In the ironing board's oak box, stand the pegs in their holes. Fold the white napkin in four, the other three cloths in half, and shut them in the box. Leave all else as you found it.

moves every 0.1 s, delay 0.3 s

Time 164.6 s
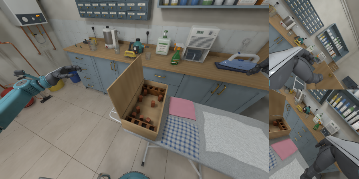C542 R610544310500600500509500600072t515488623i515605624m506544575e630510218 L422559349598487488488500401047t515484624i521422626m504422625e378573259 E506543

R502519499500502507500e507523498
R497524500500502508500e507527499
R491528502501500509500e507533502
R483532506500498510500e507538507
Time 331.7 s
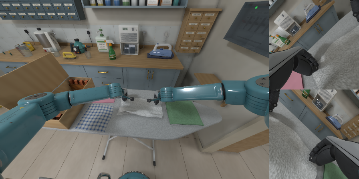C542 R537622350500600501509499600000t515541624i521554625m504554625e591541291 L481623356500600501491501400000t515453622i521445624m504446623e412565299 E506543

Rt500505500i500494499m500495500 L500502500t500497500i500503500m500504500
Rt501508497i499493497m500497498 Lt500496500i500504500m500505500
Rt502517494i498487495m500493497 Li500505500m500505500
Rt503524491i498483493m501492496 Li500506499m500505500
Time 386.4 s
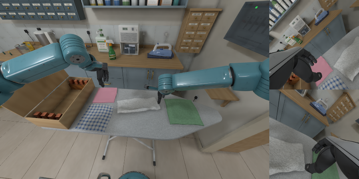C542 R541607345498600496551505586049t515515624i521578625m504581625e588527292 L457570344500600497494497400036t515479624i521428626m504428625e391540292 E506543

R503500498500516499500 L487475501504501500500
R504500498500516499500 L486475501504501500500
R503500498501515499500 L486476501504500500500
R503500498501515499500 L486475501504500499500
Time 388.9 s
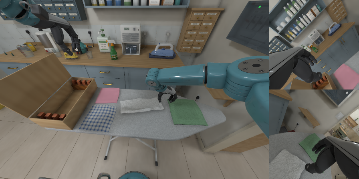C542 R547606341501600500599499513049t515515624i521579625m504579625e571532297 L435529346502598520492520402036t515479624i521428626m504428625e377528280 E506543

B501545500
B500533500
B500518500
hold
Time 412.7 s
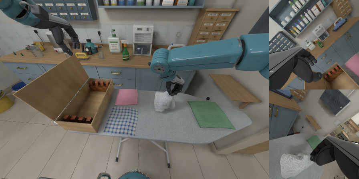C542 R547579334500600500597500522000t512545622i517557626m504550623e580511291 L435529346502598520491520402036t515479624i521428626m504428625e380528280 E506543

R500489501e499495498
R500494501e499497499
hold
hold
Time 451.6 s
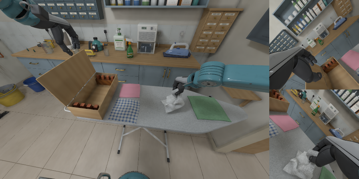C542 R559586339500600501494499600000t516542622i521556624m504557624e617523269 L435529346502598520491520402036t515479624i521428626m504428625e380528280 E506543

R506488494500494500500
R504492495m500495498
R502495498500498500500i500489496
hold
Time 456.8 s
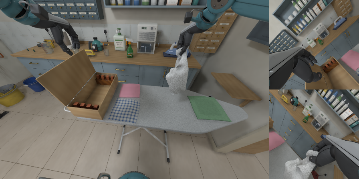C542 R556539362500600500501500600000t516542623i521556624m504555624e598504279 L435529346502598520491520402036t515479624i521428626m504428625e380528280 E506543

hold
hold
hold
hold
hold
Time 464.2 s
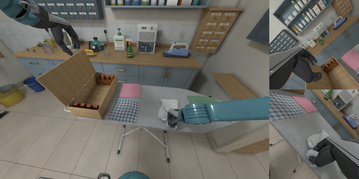C542 R550619308500598480501520598013t516535623i521562625m504564625e614535275 L435529346502598520491520402036t515479624i521428626m504428625e380528280 E506543

Rt500499500i500502500
hold
hold
hold
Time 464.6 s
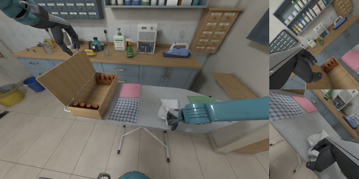C542 R550618308500598480501520598036t515521624i521573625m504572625e614535275 L435529346502598520491520402036t515479624i521428626m504428625e380528280 E506543

hold
R500498500
R500496499t500499500m500501500
R500492499501500500500
R500489499m500501500
R500487498501500500500t500499500
R500486498502500500500t500499500i500501500m500501500
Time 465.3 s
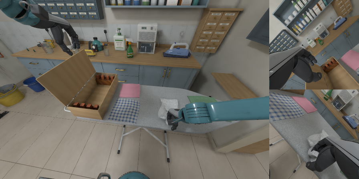C542 R550617308500598480501520598037t515521624i521573625m504573625e615534274 L435529346502598520491520402036t515479624i521428626m504428625e380528280 E506543

R501485499502499500500
R502485501t500499500
R505483504500497500500
R507482507500495500500e505486491
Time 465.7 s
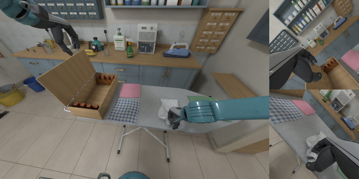C542 R550612307500598482501518598038t515520624i521574625m504574625e616532273 L435529346502598520491520402036t515479624i521428626m504428625e380528280 E506543

R509481509500493500500
R510481510500493500500
R511480510500493500500
R510482509500493500500
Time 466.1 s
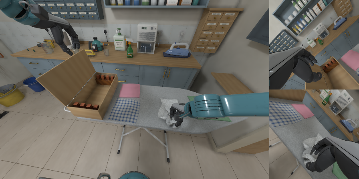C542 R552605309500599483497517598040t515519624i521574625m504574625e618527269 L435529346502598520491520402036t515479624i521428626m504428625e380528280 E506543

R507487507500495500500
R505492505500497500500
R502496503
hold
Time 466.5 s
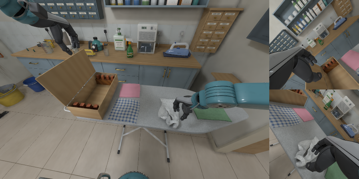C542 R557596313502599483486517597040t515519624i521574625m504574625e621523263 L435528346502598520491520402036t515479624i521428626m504428625e380528280 E506543

hold
R500500500
hold
B501493500
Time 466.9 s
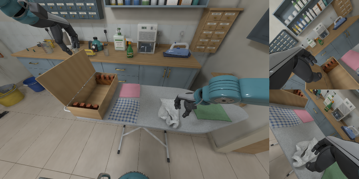C542 R558594314503599483484517597040t515519624i521574625m504574625e622522263 L435528346502598520491520402036t515479624i521428626m504428625e381528280 E506543

B502479499
B503465499
B504454499
B504446498
B505442498
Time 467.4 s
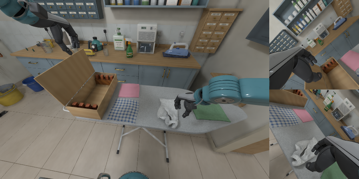C542 R558594314503598483484517597040t515519624i521574625m504574625e623522263 L435529346503598520492520402036t515479624i521428626m504428625e382528280 E506543

B505443498
B504448498
B504456499
B503466499
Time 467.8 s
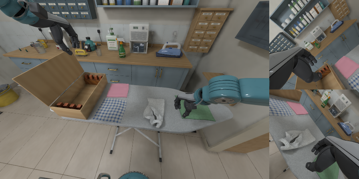C542 R558594314503599483484517597040t515519624i521574625m504574625e625522263 L435528346502598520491520402036t515479624i521428626m504428625e384528280 E506543

B502480499
hold
hold
hold
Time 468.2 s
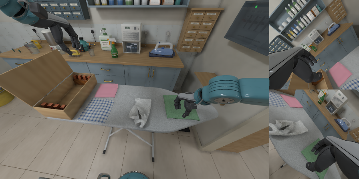C542 R558595314502599483484517597040t515519624i521574625m504574625e622522263 L435528346502598520491520402036t515479624i521428626m504428625e381528280 E506543

hold
hold
hold
hold
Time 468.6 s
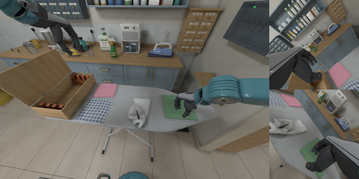C542 R558594314503599483484517597040t515519624i521574625m504574625e622522263 L435529346502598520492520402036t515479624i521428626m504428625e381528280 E506543

hold
hold
L503503499500501500500
L507508498499503500500
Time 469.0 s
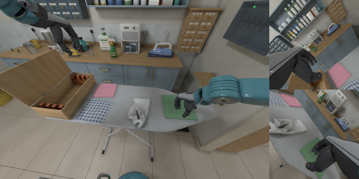C542 R558594314503599483484517597040t515519624i521574625m504574625e622522263 L435528346502598520491520402036t515479624i521428626m504428625e381528280 E506543

L512515497499506501500t501497500i500503499m500501500
L518520497498508501500t500499501i500501500
L521523496498509501500t501497500i500503500
L522524495498510501500t500501500i500499500
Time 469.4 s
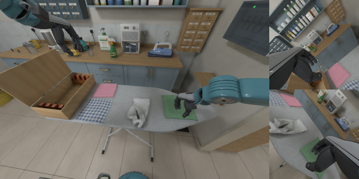C542 R558594314503599483484517597040t515519624i521574625m504574625e622522263 L437531345503598519489520403036t515479624i521428626m504428625e381529280 E506543

L522525494498510501500
L522525495498510500500t500501500i500499500m500501500
L522525495498510500500
L521524495498510501500t500501500i500499500m500499500
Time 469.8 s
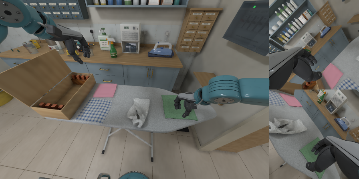C542 R558594314503599483484517597040t515519624i521574625m504574625e622522263 L444539343503599517477517404032t515476624i521430625m504428625e381532281 E506543

L522524495498510501500t500495500i500503500m500501500
L522525495498510501500t500499500i500501500
L522525495498510501500t500495500i500503500
L522525495498510501500t500501500i500500501
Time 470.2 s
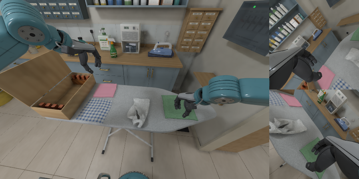C542 R558594314503599483484517597040t515519624i521574625m504574625e622522263 L454550341504599513463514408034t515478624i521429625m504429625e383536283 E506543

L522524495498510500500i500499500e508507507
L522525495497510500500i500499500m500501500
L521524495498511501500i500500499
L521525495498511501500
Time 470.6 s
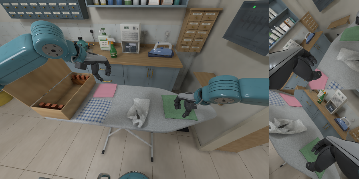C542 R558594314503599483484517597040t515519624i521574625m504574625e622522263 L464562339504599509448510415030t515475624i521431626m504430625e386541287 E506543

L521525495499512501500
L521524495499513501500
L520524495499514501500
L520525494499515501500
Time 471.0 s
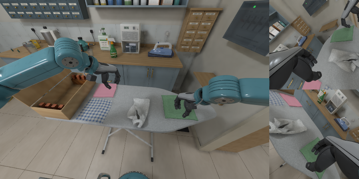C542 R558594314503599483484517597040t515519624i521574625m504574625e622522263 L474572336504600505435507424031t515476624i521431625m504431625e390546291 E506543

L521524494499515501500
L520524494499515502500
L520525494499515502500
L520524494499515501500
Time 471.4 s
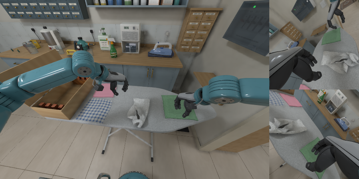C542 R558594314503599483484517597040t515519624i521574625m504574625e622522263 L481581334503600503422505438031t515476624i521431625m504431625e394550293 E506543

L520524494499515501500
L519523495499514501500
L516522496499512501500e515507506
L513520496500510500500
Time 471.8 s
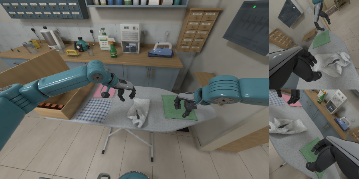C542 R558594314503599483484517597040t515519624i521574625m504574625e622522263 L491593331501600501409502459031t515476624i521431625m504431625e402556297 E506543

L510518497500508500500
L507517498500507500500
L505515499500506500500
L505514498500505500500
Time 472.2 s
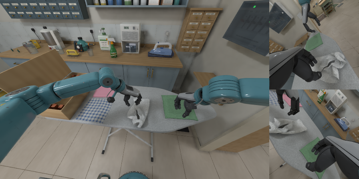C542 R558594314503599483484517597040t515519624i521574625m504574625e622522263 L497601330500600500404500474031t515476624i521431625m504431625e407558298 E506543

L504510499500503500500
L502506500
L501502500500501500500
hold
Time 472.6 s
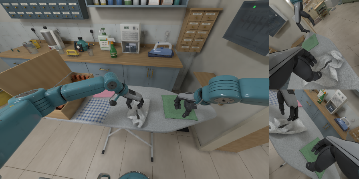C542 R558594314503599483484517597040t515519624i521574625m504574625e622522263 L500608329500600500401500483031t515476624i521431625m504431625e410562299 E506543

L500500500
hold
hold
L500502500
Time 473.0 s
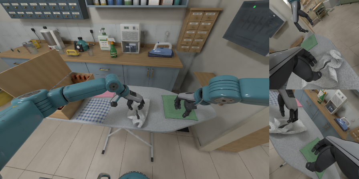C542 R558594314503599483484517597040t515519624i521574625m504574625e622522263 L500609329500600500401500485031t515476624i521431625m504431625e411562299 E506543

L499504499500501500500
L499508498500503500500
L499510498500503500500
L499512498500504500500
L499513498500504500500
L499513498
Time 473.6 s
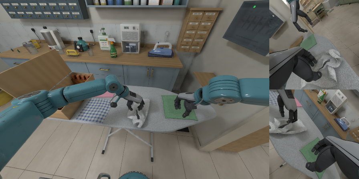C542 R558594314503599483484517597040t515519624i521574625m504574625e622522263 L500611329500600500401500486031t515476624i521431625m504431625e411563298 E506543

L500512499500501500500
L500509500
L500506500
hold
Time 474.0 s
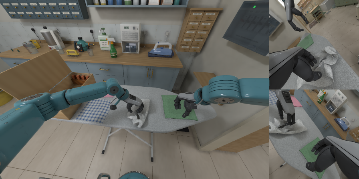C542 R558594314503599483484517597040t515519624i521574625m504574625e622522263 L499617328500600500400500491031t515476624i521431625m504431625e411566297 E506543

hold
hold
Lt500496500i500503500m500504500
hold
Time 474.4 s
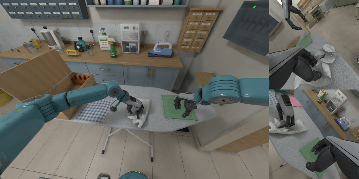C542 R558594314503599483484517597040t515519624i521574625m504574625e622522263 L499619328500600500400500491031t515476624i521431625m504431625e411567297 E506543

Lt500496500i500503500m500504500
Lt500496500i500503500m500504500
Li500503500m500504500
Lt500497500i500503500m500504500
Lt500497500i500503500m500504500
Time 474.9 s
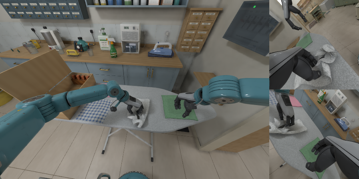C542 R558594314503599483484517597040t515519624i521574625m504574625e622522263 L499619328500600500400500491024t515473624i521433625m504435625e411567297 E506543

Lt500497500i500503500m500504500
Lt500496500i500503500m500504500
Li500503500m500505500
Lt500496500i500503500m500505500
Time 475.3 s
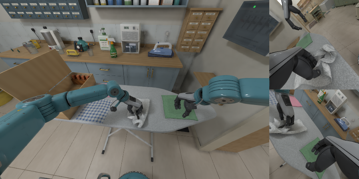C542 R558594314503599483484517597040t515519624i521574625m504574625e622522263 L499619328500600500400500491015t515468624i521437625m504440625e411567297 E506543

Lt500496500i500504500m500505500
Lt500496500m500505500
Lt500496500i500504500m500505500
Lt500496500i500504500m500505500
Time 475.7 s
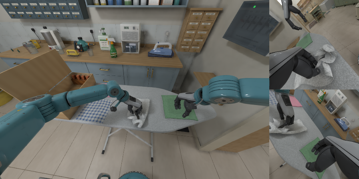C542 R558594314503599483484517597040t515519624i521574625m504574625e622522263 L499619328500600500400500491007t515465624i521441625m504445625e411567297 E506543

Lt500496500i500504500m500504500
Lt500495500i500504500
Lt500494500i500505500
Lt500493499i500505499
